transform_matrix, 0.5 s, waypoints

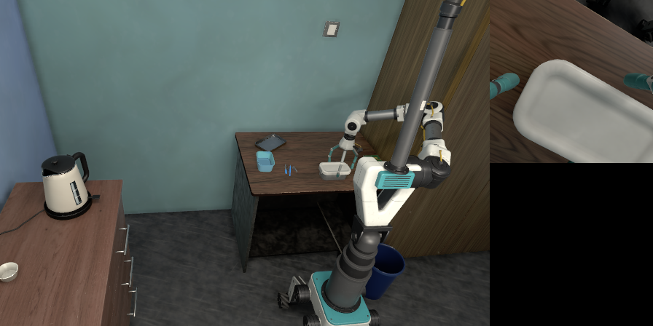R 550 -100 65, 0 -3 -100, -2 100 -3, 131, tips 0 -72 200, 62 36 200, -63 36 199. Base. Camera -906 782 1213, 78 -18 -60, -15 -98 10
matrix: -1.000 -0.017 0.003 0.550 -0.017 0.999 -0.027 -0.100 -0.003 -0.027 -1.000 0.065; gripper: 0.131; thumb: 0.000 -0.072 0.200; index: 0.062 0.036 0.200; middle: -0.063 0.036 0.199
base: 0.000 0.000 0.000

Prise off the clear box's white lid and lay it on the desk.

matrix: -1.000 -0.019 0.002 0.550 -0.019 1.000 -0.012 -0.100 -0.001 -0.012 -1.000 0.065; thumb: 0.000 -0.073 0.199; index: 0.063 0.036 0.199; middle: -0.062 0.036 0.200
